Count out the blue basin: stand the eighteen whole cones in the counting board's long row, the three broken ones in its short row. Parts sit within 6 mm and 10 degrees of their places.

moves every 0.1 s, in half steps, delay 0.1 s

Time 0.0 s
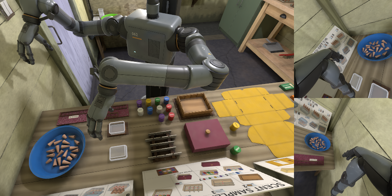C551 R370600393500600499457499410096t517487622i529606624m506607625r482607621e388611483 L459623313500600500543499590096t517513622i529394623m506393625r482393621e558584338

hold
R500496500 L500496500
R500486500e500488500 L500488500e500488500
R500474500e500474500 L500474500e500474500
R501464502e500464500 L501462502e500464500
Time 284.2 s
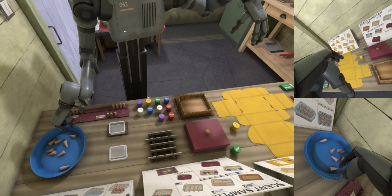C551 R400664327501600501427501431000t517535624i524555625m506544575r487540567e411621433 L613582400500600500449500586096t517513622i529394623m506393625r482393621e594583493

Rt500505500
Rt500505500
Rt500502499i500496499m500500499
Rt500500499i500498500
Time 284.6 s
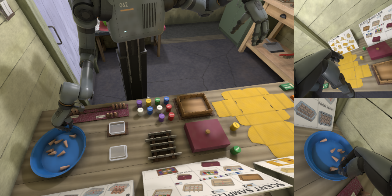C551 R400664327501600502427502431000t517540624i524552625m506544575r487540567e411621433 L613582400500600500449500586096t517513622i529394623m506393625r482393621e594583494

Rt500494499i500505500
Rt500491500i501512500m500500501
Rt500491500i501513500m500500501
Ri501509500
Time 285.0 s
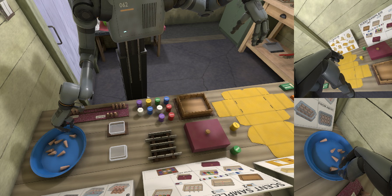C551 R400665326501600502427502431001t517533623i524558625m506544575r487540567e411621433 L613582400500600500449500586096t517513622i529394623m506393625r482393621e594583494

hold
hold
hold
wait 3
R494488489500490500500
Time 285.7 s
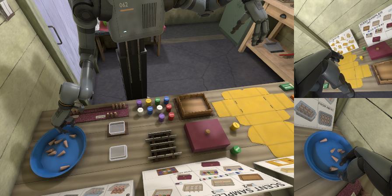C551 R400665326501600502427502431008t517529623i525564625m506544575r487540567e411621433 L613582400500600500449500586096t517513622i529394623m506393625r482393621e594583494

R484478476500478500500
R471484453500458500500
R457494431500438500500
R449502417499424498500
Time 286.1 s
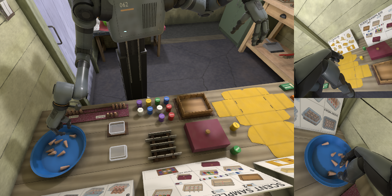C551 R397662321500600502441502420008t517529623i525564625m506544575r487540567e404619430 L613582400500600500449500586096t517513622i529394623m506393625r482393621e594583494

R447510411497420499500e404440432
R456530425497434499500
R467550448497454499500
R483548472497474499500
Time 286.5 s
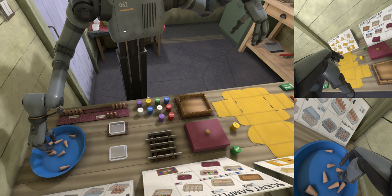C551 R386664303499600502490502400008t517529623i525564625m506544575r487540567e386608416 L612582400501600500449500586096t517513622i529394623m506393625r482393621e594583494

R493536492
R499522503
hold
hold
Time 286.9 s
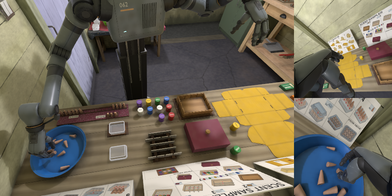C551 R383672300500600501502501400008t517529623i525564625m506544575r487540567e385607411 L613582400500600500449500586096t517513622i529394623m506393625r482393621e594583494

hold
hold
R502506499
R502518499
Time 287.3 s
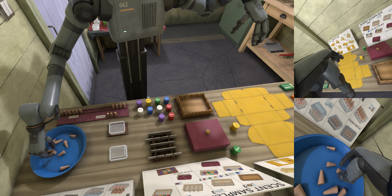C551 R383673300500600501502501400008t517529623i525564625m506544575r487540567e385607411 L613582400500600500449500586096t517513622i529394623m506393625r482393621e594583494

R500522500500502500500
R500518500
R500512500
hold
